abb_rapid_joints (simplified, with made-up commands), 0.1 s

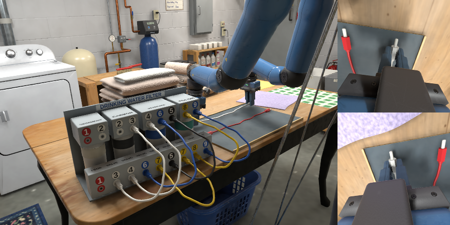R joints 37 7 92 -5 -97 68, 397 -482 38, -2 -10 -99, -96 27 0, 14. L joints -38 31 57 -5 -89 109, 511 -91 38, 3 9 -100, 95 -31 0, 14. Torso joints 698. Base. Camera -88 860 485, 58 -75 -33, -80 -60 -5
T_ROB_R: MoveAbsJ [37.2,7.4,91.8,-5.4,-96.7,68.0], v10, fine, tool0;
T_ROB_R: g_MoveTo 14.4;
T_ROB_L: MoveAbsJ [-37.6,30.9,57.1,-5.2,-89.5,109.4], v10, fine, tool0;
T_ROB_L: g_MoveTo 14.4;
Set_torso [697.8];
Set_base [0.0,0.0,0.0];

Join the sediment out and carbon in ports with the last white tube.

T_ROB_R: MoveAbsJ [36.5,4.7,100.0,-6.1,-100.7,63.8], v400, fine, tool0;
T_ROB_R: g_MoveTo 0.4;
T_ROB_L: MoveAbsJ [-39.2,24.2,73.2,-6.4,-97.6,104.2], v800, fine, tool0;
T_ROB_L: g_MoveTo 0.4;
Set_base [0.1,-0.1,0.0];
